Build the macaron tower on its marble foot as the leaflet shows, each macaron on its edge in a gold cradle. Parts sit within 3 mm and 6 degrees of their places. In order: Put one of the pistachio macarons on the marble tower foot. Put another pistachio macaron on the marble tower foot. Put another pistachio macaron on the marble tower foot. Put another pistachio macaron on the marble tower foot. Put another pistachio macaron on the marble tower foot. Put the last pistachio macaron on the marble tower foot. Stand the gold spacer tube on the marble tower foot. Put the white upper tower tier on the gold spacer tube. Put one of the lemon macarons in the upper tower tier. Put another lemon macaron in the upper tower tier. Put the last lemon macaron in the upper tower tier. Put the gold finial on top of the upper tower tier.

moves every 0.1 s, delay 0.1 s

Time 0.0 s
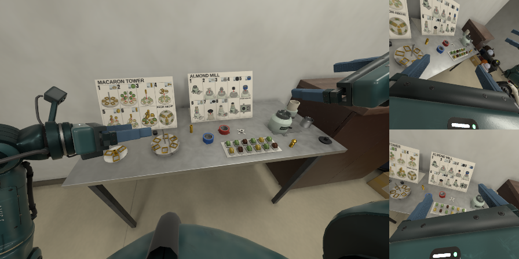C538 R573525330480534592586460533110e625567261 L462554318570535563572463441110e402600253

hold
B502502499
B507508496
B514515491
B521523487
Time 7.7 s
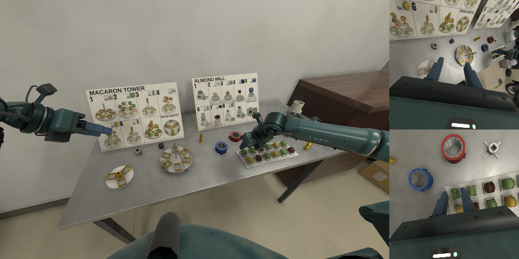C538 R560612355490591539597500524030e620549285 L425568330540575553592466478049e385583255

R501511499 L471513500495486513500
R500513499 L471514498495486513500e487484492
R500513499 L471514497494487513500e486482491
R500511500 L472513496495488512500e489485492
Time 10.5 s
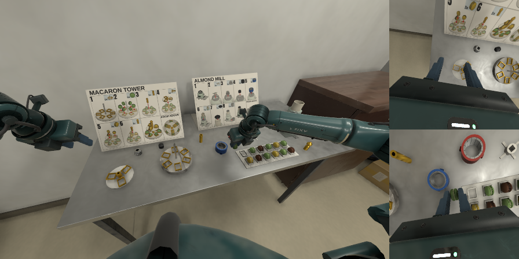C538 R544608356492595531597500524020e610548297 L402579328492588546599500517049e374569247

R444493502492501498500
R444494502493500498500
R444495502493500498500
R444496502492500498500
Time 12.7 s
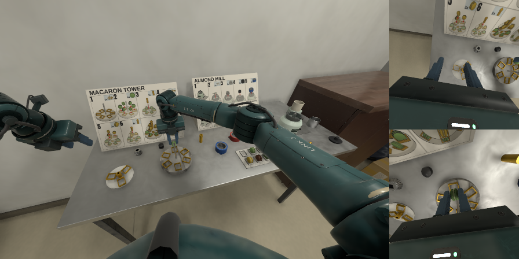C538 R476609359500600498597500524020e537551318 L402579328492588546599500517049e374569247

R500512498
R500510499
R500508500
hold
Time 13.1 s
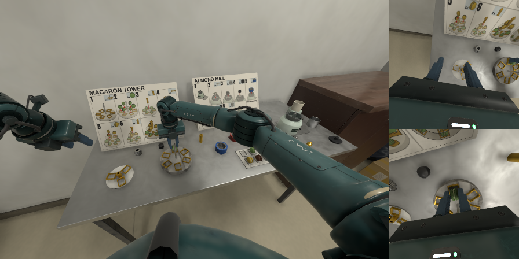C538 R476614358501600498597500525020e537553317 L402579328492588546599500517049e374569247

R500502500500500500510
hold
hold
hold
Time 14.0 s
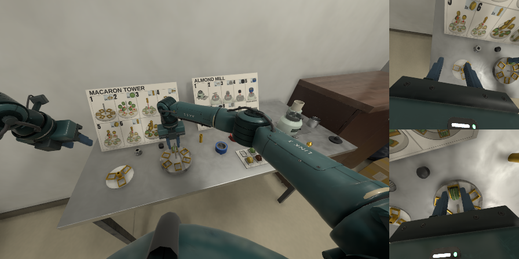C538 R476613358501600498597500525030e537553317 L402579328492588546599500517049e374569247

R531487500504500501500
R545494501506500501500
R551499501506500502500
R553501500506500502500
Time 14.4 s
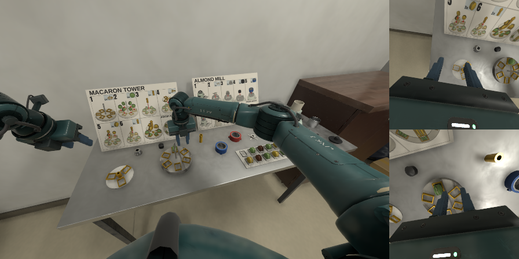C538 R490608358499600505597500525030e552551320 L402579328492588546599500517049e374569247

R553501500506500502500
R553501500506500502500
R554501500506500501500
R554501500507500501500e551496480
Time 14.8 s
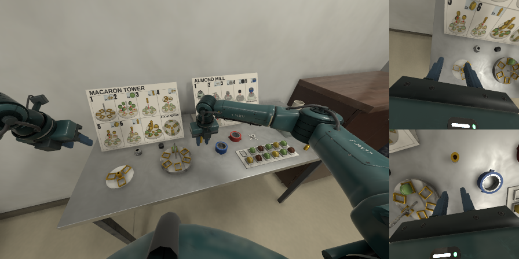C538 R512609358496599515597500525030e577551317 L402579328492588546599500517049e374569247

R553500500507500502500e550494476
R553500500506500502500
R554501500506500502500
R554501500506501502500
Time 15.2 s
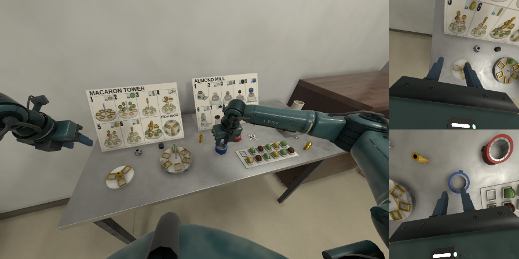C538 R535609358494597524597500525030e598550307 L402579328492588546599500517049e374569247

R553501500506501501500
R552500500507500501500
R550500500507500502500
R543500500505500502500
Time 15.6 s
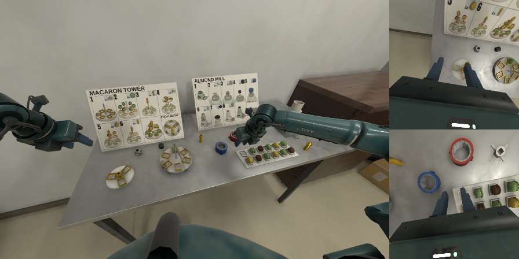C538 R557609358492594534597500524030e615548292 L402579328492588546599500517049e374569247

R535500500504500501500
R524501500503500500500
R516500500502500500500
R508500500
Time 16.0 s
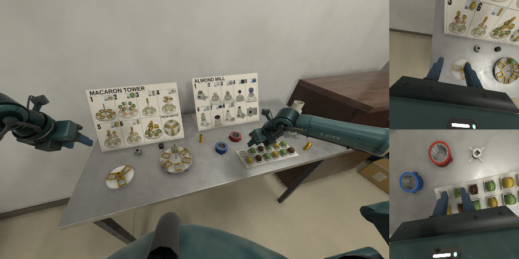C538 R570609357490591540597500524030e623547281 L402579328492588546599500517049e374569247

hold
hold
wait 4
R500507501
R500515501
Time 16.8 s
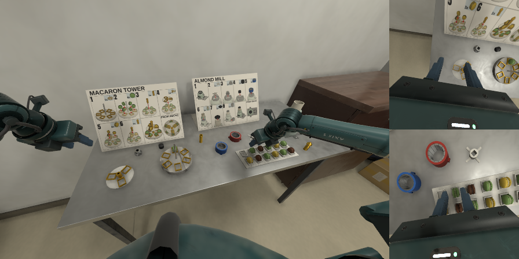C538 R571609358490591540597500524030e623546279 L402579328492588546599500517049e374569247

R500520501
R499518501
R499515500
R500511500
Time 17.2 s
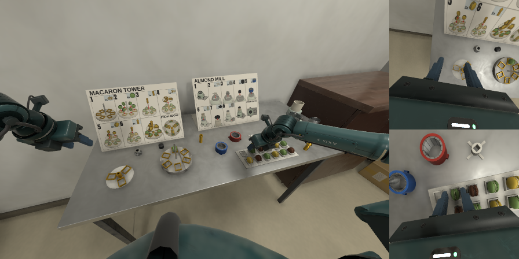C538 R571617358490591540597500524030e622548280 L402579328492588546599500517049e374569247

R501506500
R500502500
hold
R500500500500500500489
hold
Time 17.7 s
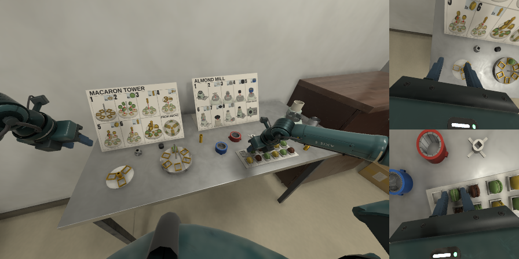C538 R571619358490591540597500524030e622549281 L402579328492588546599500517049e374569247

hold
hold
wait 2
R500491500
R498482500500499500500
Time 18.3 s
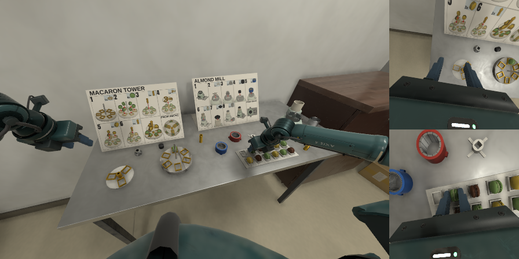C538 R571619358490591540597500524020e622549281 L402579328492588546599500517049e374569247

R487478501499496499500e497492507
R475481502498493498500
R460486504497489497500
R451492503495487496500
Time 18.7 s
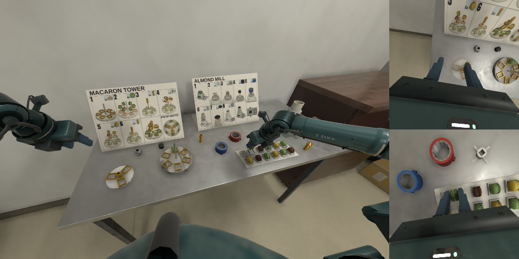C538 R566611358489592538596499529020e621547283 L402579328492588546599500517049e374569247

R446494504495485495500
R445495504495485495500
R445495504495485495500
R446494504496485495500
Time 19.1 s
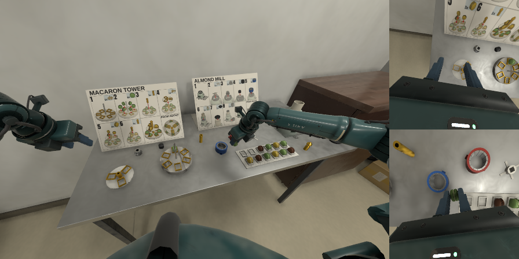C538 R545609360488595529588496548020e609549298 L402579328492588546599500517049e374569247

R446494503496485496500e458496530
R447494503495485496500
R447495503495485495500
R446495503495485495500
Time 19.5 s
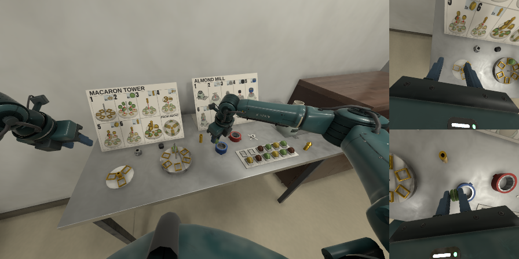C538 R522606362489597520575495566020e591548312 L402579328492588546599500517049e374569247

R447495502495484495500
R449495501495483495500
R453496499495483495500
R456497497495484495500
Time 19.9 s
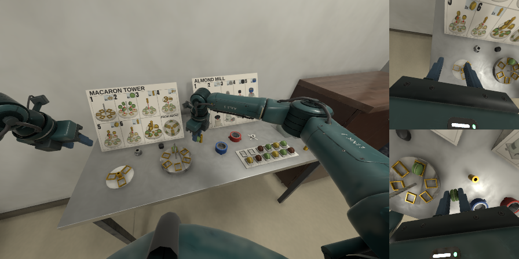C538 R500604363493599510557495582020e568547319 L402579328492588546599500517049e374569247

R455498494496487496500
R453498491497489497500
R455500482498491498500
R460503474498492498500
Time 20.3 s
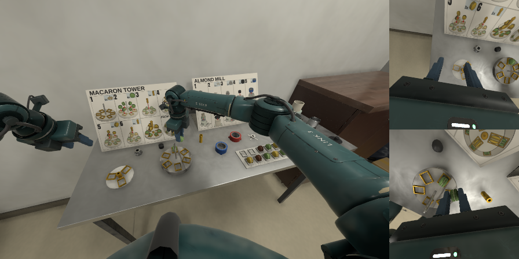C538 R481603361498600503539498592020e545546320 L402579328492588546599500517049e374569247

R469507472498493498500
R478510476498494498500
R488512486499496499500
R496511495
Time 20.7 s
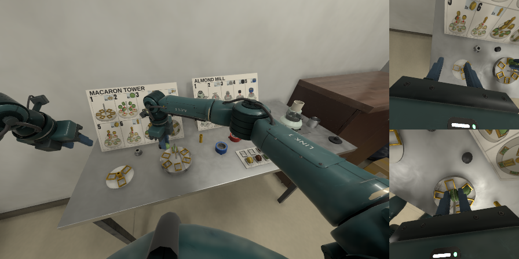C538 R467606350501600500529500596020e533547317 L402579328492588546599500517049e374569247

R500507499
hold
hold
hold
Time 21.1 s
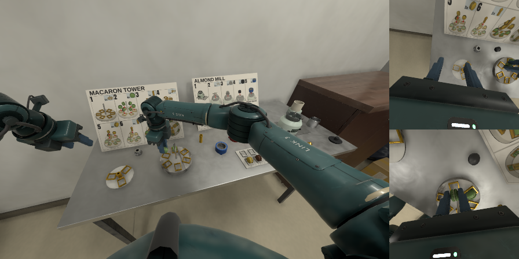C538 R466609349501600499527500596020e532549317 L402579328492588546599500517049e374569247

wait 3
R500506501
R500511501500500499500
R499513500
R499511500
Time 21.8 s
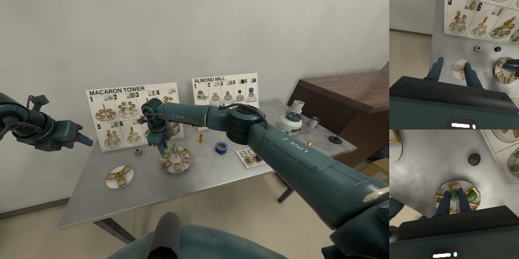C538 R466612349502600499528500596020e531550316 L402579328492588546599500517049e374569247

R500510500
R501508500
R500505500
R500502500500500500510
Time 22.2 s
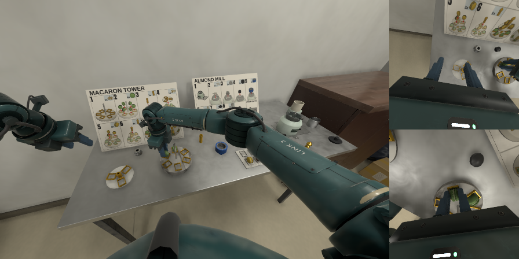C538 R466616349502600499528500596020e531552316 L402579328492588546599500517049e374569247

hold
hold
hold
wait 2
R500491500
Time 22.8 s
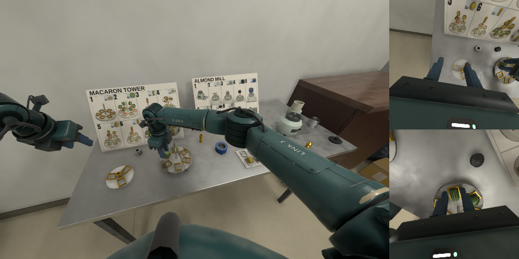C538 R466616349502600499528500596030e531552316 L402579328492588546599500517049e374569247

R502483502
R509479512501502501500
R519481522502505501500
R531486526502506502500
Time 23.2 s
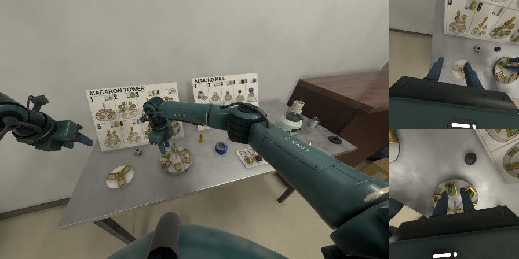C538 R468609352501600500529499596030e532549317 L402579328492588546599500517049e374569247

R540491524502506502500
R546496517502507502500
R547499508502509503500
R547501502504512504500
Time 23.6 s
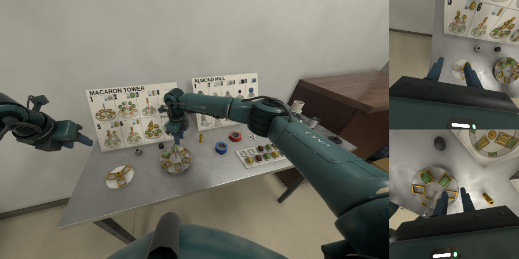C538 R485606360498600504539497592030e547547320 L402579328492588546599500517049e374569247

R548501500505515505500
R550501498505516505500
R551501496504516505500
R552502494504515504500
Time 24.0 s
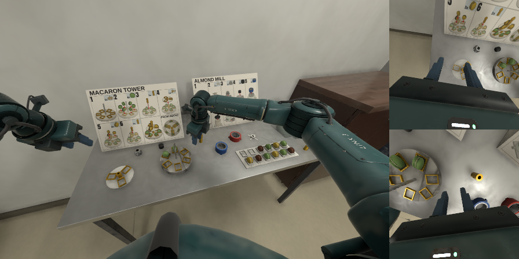C538 R506606360493599512558495582030e571547319 L402579328492588546599500517049e374569247

R552502494504514504500
R552502494504513504500
R552502494503513504500
R552502493503513504500
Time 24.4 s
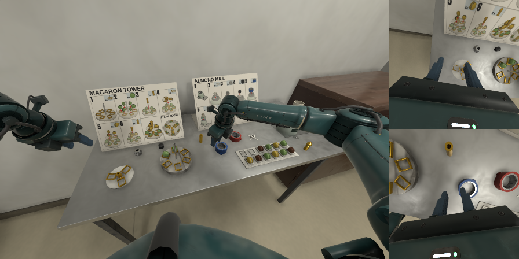C538 R527607357490598519573494568030e594548310 L402579328492588546599500517049e374569247

R552502493504513504500
R553503493504513503500
R553502494504513503500
R553502494504513504500
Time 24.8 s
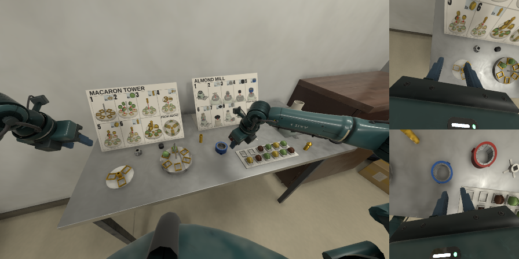C538 R549608354489596527585495552030e612548296 L402579328492588546599500517049e374569247

R552502493504513504500
R551502493503512504500
R549502494503512504500
R543502495503510503500
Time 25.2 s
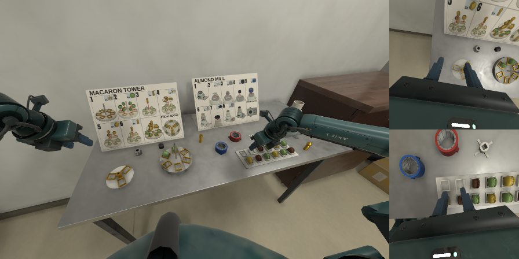C538 R571608351489593534593498536030e624546279 L402579328492588546599500517049e374569247

R534501495503508502500
R524501497502506502500
R515501498501504501500
R508500499
